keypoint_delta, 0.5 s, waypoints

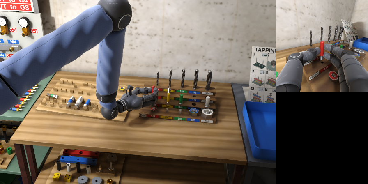R 75 869 1398, 73 5 68, 68 1 -73, 7, tips 0 -15 176, 15 14 178, -15 14 178. Base. Camera 967, 0 53 85, 100 -1 0

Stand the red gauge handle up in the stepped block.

R511524505508488492498487501t500508497i500493497m500494498 B500500500
